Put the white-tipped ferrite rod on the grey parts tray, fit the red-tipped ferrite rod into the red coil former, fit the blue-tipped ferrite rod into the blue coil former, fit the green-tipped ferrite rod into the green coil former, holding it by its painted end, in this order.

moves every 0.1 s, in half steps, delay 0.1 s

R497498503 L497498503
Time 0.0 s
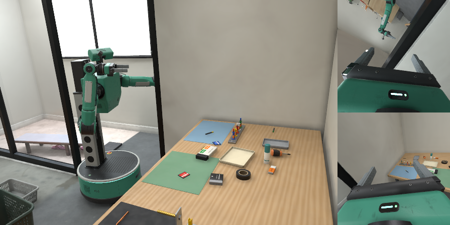C518 R435557637599507508507506400110e362643634 L474556796466516407588540475110e462626886

R497494503 L499496504
R499486502e502490501 L499488504e501490498
R499476502e502478501 L497476501e501478498
R497466503e502470501 L497466501e501468498
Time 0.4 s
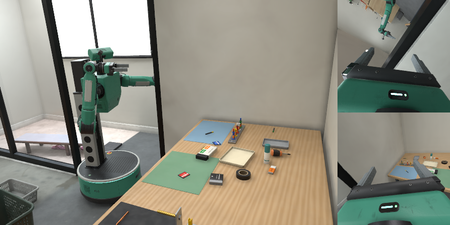C518 R436554637599507508507506400110e362640633 L474553796466516407588540475110e462623885

R497456503e498460499 L497458503e501462498
R497446503e497450497 L499448504e501454496
R497446503e499450497 L499448504e501452496
R499454504e500456500 L497454503e501458498
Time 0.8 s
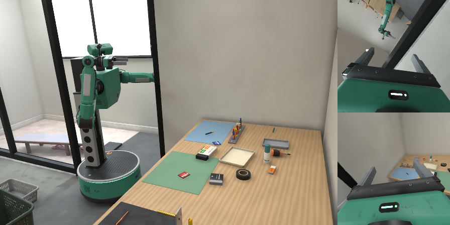C518 R435542637599507508507506400110e361630633 L474542796467516407588540475110e463613885

R499456502e500458500 L497456501e501458498
R499454502e502458501 L497456501e501458498
R497454503e502458501 L497456503e500458500
R497456503e502458501 L499456504e500458500
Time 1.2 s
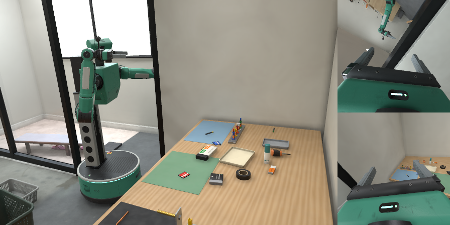C518 R435534637599507508507506400110e361620633 L474533796466516407588540475110e463604885

R497458503e502462501 L499460504e501462498
R499458504e500460500 L497458503e501462498
R499460504e500462500 L497460503e501462498
R497460503e502464501 L497462503e501464498
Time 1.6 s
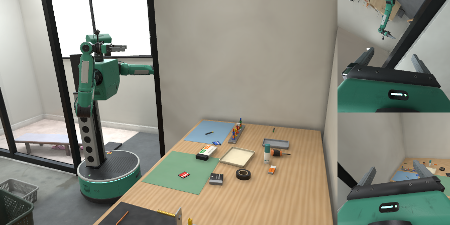C518 R435525637599507508507506400110e361611633 L474525796466516407588540475110e463595885

R497460503e502464501 L499462502e501464498
R497458501e500462500 L499458502e501462498
R497460501e500462500 L497460503e501462498
R497462503e502464501 L497462503e500464500
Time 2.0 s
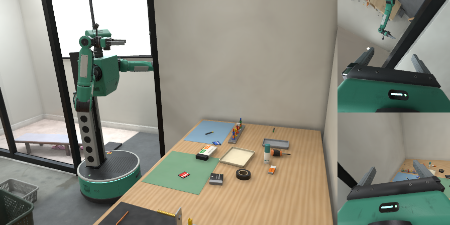C518 R435516637599507508507506400110e361603633 L474515796466516407588540475110e463586885

R499462504e502464501 L497464503e500466500
R499462504e502466501 L499464504e501466498
R497462503e502466501 L499464504e501466498
R497464503e501468503 L497466503e501468498
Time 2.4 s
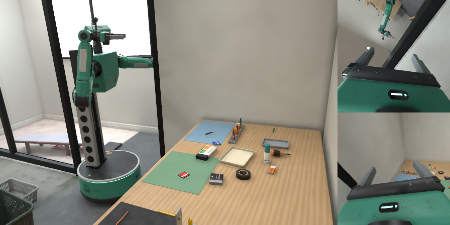C518 R435509637599507508507506400110e361595633 L474509796466516407588540475110e463579885

R497470503e504474506 L497472503e497472501
R499482504e504486506 L497482503e497482501
hold
hold
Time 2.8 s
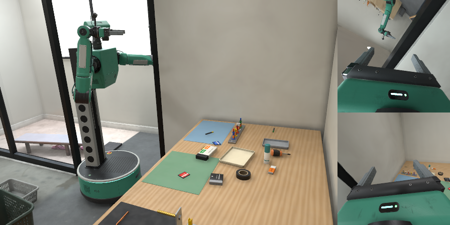C518 R435506637599507508507506400110e362592634 L474505796467516407588540475110e462575886

hold
hold
L492508510502496505500
L487524519507492515492
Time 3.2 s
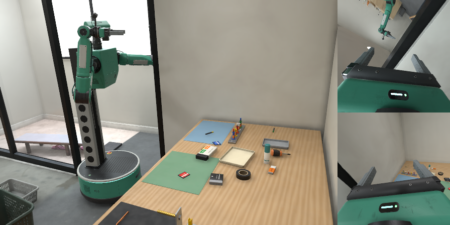C518 R435506637599507508507506400110e362592634 L473506796467516407588541476110e462575887

L480548533515486529500
L472568545520482541493
L465584553522476552500
R497496503 L460596560526470560492
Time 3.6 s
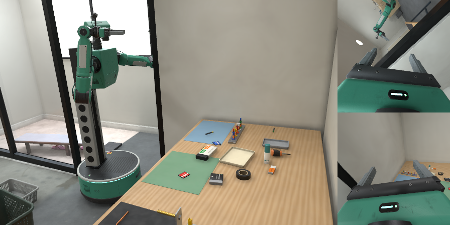C518 R436505637599507508507506400110e362592634 L468520805475521405573568496095e451582905

L459598562526468560500
L460598560523468561493
L460600560521466562500
L461598558518466559493
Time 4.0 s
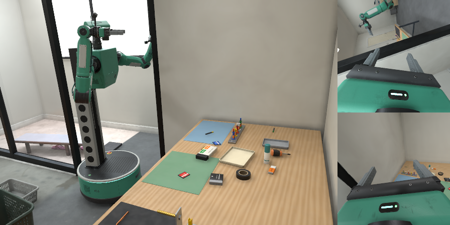C518 R435505637599507508507506400110e362592634 L458545820490530405525593526073e423582931

L467578548513474547500
L474560538510480537500
L479552529510482533500
L479552529508480532492e401356529
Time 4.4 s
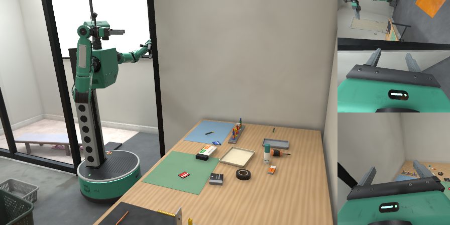C518 R436505637599507508507506400110e362592634 L453559827496535406492593535065e397564946

L472566539510474539500e392340511
L467578552509466548493
L463590559508462556500
L462596561507460560492
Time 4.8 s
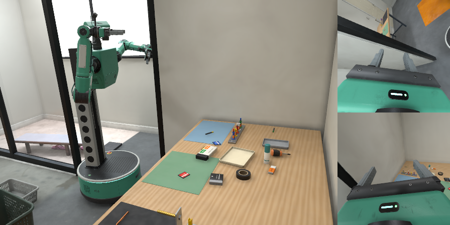C518 R435505637599507508507506400110e362592633 L447574837505540408455583533058e375533946

L461600563506456561500
L459602562506456561493
L458600562504454561500
L460598560501454559493
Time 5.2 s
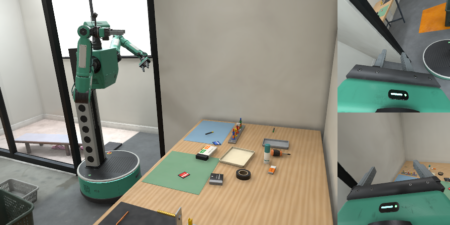C518 R435505637599507508507506400110e362592633 L438596850516547413415551512043e365519941

L460600560499452559500
L459600562499452557494
L463590557499456552500
L468580550497460546500
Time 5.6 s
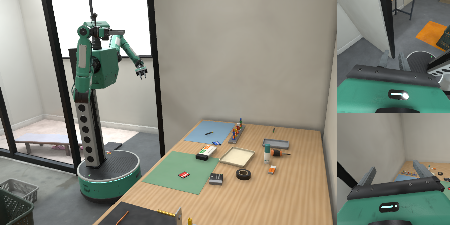C518 R435505637599507508507506400110e362592633 L430618863524554419403510478030e366517940

L474560538496468535500
L483538526498480523500
L491520514501490511500
hold
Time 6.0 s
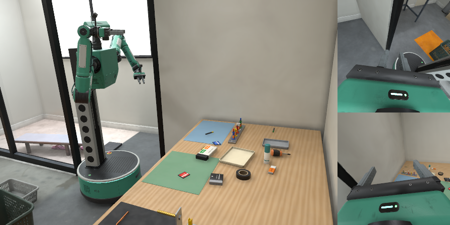C518 R435505637599507508507506400110e362592633 L426628869528557423408492461030e368519941

hold
L498498499500500500500
hold
B501498500
B502493501
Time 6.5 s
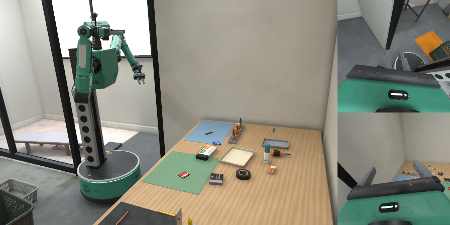C518 R435505637599507508507506400110e362592633 L426628869528557423408492461030e368519940

B503487501
B505481502
B507475503
B508469503
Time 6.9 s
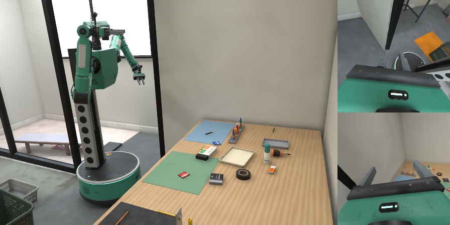C518 R437505630599507508508506400110e363592625 L426628862528557423409492460030e368519932

B509463503
B511458504
B512454505
B513449506
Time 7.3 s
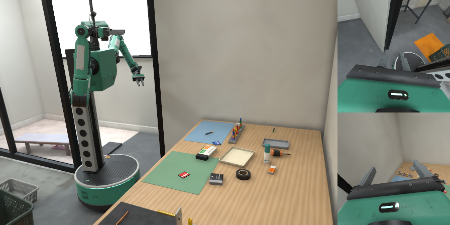C518 R440505612599507509509506401110e366592607 L426628844529557423409492459030e367519914

B514445506
B516441506
B516438506
B517434506
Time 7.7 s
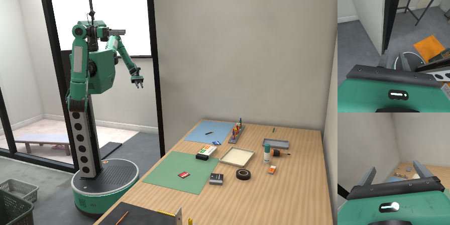C518 R446505584599507511511506401110e371592581 L427628816531557424410492457030e367519888

B517434507
B518431507
B518431507
B518430507
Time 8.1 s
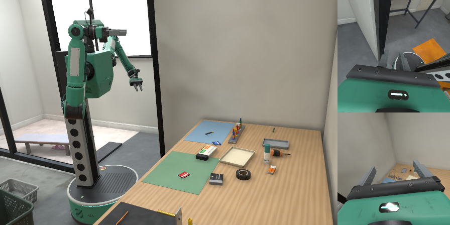C518 R452505555599507514513506401110e378592551 L428627786533557425411492455030e366519858

B518430507
B518431507
B518432507
B518433507
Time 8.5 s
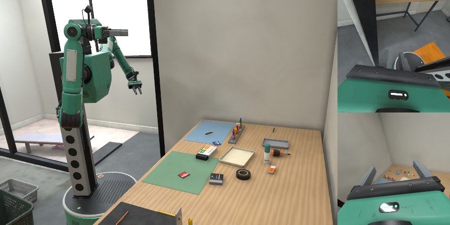C518 R458505530599507515515506401110e385592520 L430627760534557426412492453030e367519827

B517436507
B517438507
B515441506
B514446505
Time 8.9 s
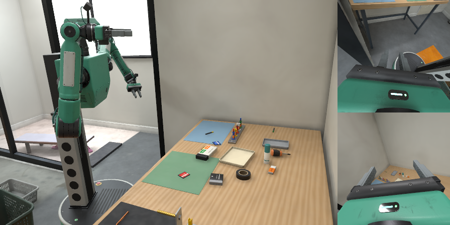C518 R465505503598507517517506402110e392592493 L433627733536558426413492452030e368519799

B513449505
B512454505
B511459504
B510464503
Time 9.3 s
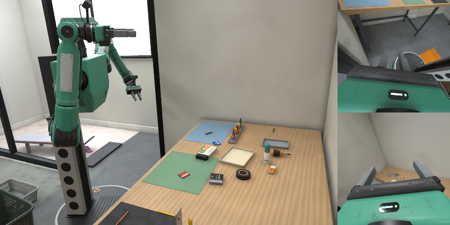C518 R471505482598507519519506402110e398592472 L435627711537557427414492450030e369519778

B508470503
B506475503
B504481502
B503488501
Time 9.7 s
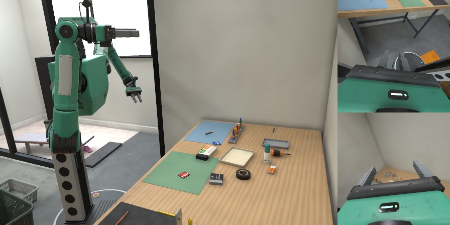C518 R474505473598507520519506402110e401592461 L436627702537558427414492450030e370519767

B502494501
B502496500
B506494498
B511488497
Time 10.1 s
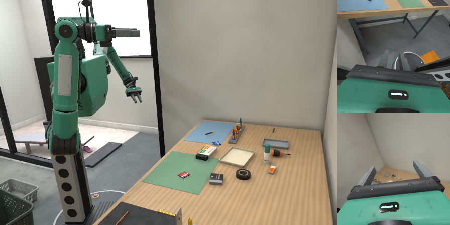C518 R474505472598507520519505402110e402592458 L437628700537557427414492450030e371519764

B517481495
B523475493
B528470492
B532465491
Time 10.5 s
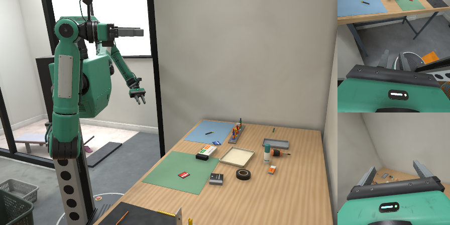C518 R482505455598507517517506402110e407592446 L449628685535557426413492452030e383519753

B536460490
B540456489
B542453488
B543451487
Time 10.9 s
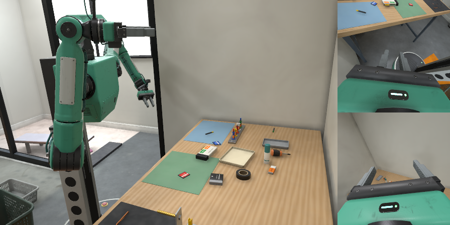C518 R491505434599507514514506401110e417592424 L466628664533557425411492454030e403519731

B546449486
B546449486
B547448486
B545449487
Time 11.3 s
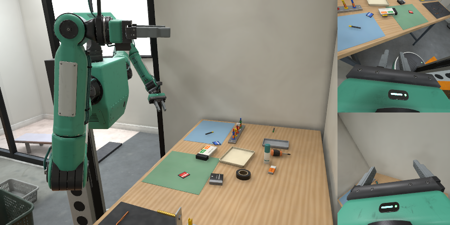C518 R501505404599507510510506401110e428592398 L486628635530557424409492458030e426519705

B543451488
B541454488
B539457488
B535461490
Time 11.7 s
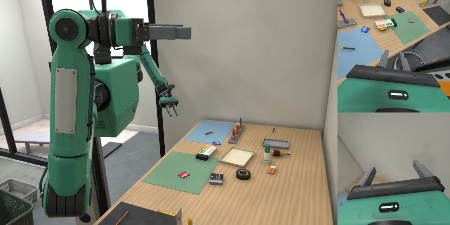C518 R511505373600507506506506400110e436592374 L505627605527557423408492462030e446518681

B531466491
B527471492
B522476494
B516482496
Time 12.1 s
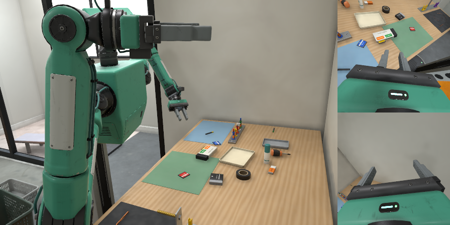C518 R515506358600507504504506400110e441592358 L514627591525558422407492464030e458518664

B511488497
hold
hold
hold
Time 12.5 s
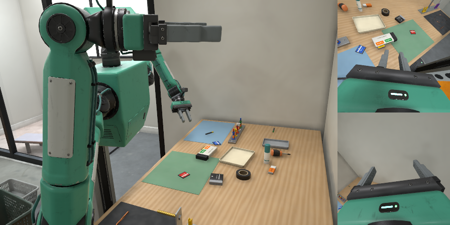C518 R516505355600507504503506400110e442592354 L516627587525557422407492464030e461518661

hold
hold
hold
hold
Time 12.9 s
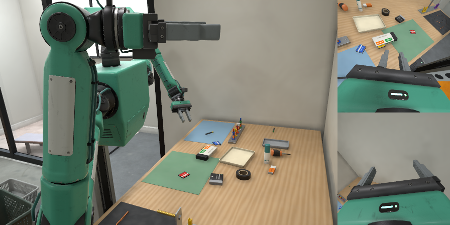C518 R516505355600507504503506400110e442592354 L516627587525557422407492464030e461519661

hold
L511500506500494500500
L528502512503486499500
L554502521504476499500
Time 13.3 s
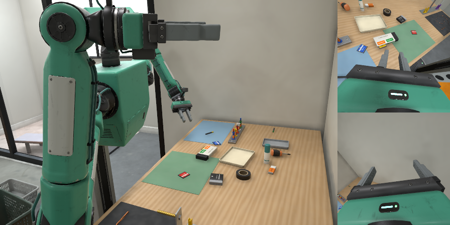C518 R516505355600507504503506400110e442592354 L521628589531558425410492458030e461520661

L578504531506466500500
L599506543508456501500
L612506549508448501500
L616506551508444501500
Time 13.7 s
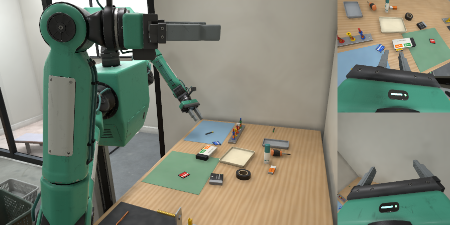C518 R516505355600507504503506400110e442592354 L543630598553563443429495429030e460526664

R497498501 L616506551508444503500
L615506553509446505500
L615508553509446505500
L608508550507448505500
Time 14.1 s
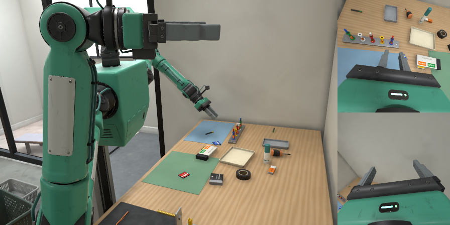C518 R516505355600507504503506400110e442592354 L565632608566567468458497409030e465542668

L601508545505452504500
L583524535505462504500
L564538522503474503500
L539536509
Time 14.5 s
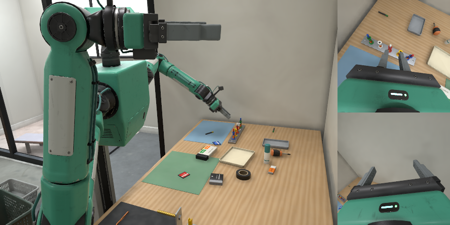C518 R516505355600507504503506400110e442592354 L585638615570570489486499401030e478555668

L518526502
L504514501
hold
hold
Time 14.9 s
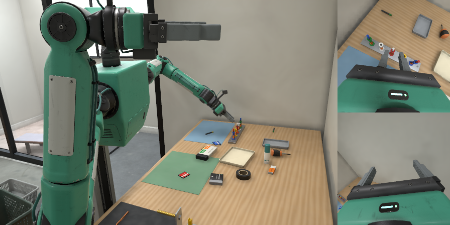C518 R516505355600507504503506400110e442592354 L586641615570570490486500401030e481558668

hold
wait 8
L502506501
L506516500502498501500
L515524499
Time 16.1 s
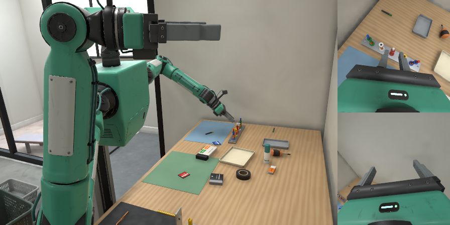C518 R516505355600507504503506400110e442592354 L587643615570571491487500401030e482559667

L520528498
L517524500
L513516498
L506506500
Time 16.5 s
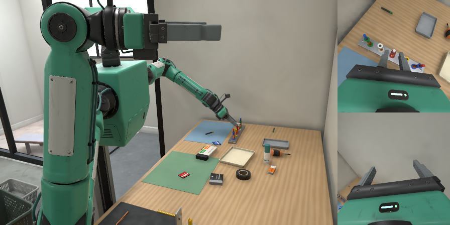C518 R516505355600507504503506400110e442592354 L591648615570571491487500401030e487563666

L501500498
hold
L498498499500500500470
hold
